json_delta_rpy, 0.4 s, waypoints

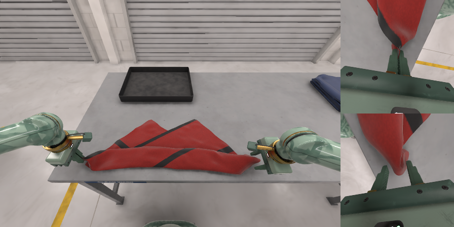R 355 -336 841, 20 0 -98, 98 0 20, 42. L 361 350 842, 0 -1 -100, -100 0 0, 2. Base. Head 0 49. Camera 152 0 1351, 66 0 -75, 0 -100 0

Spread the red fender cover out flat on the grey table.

{"right": {"position": {"x": -0.1, "y": -1.0, "z": 6.1}, "rotation": {"roll": 0.0, "pitch": 0.0, "yaw": 0.3}}, "left": {"position": {"x": 0.0, "y": 0.0, "z": -0.3}, "rotation": {"roll": 0.0, "pitch": 0.1, "yaw": 0.0}, "grip": 0.00}, "base": {"forward": 0.2, "left": 0.0, "turn_left": 0.0}, "head": {"pan": -0.2, "tilt": 0.0}}
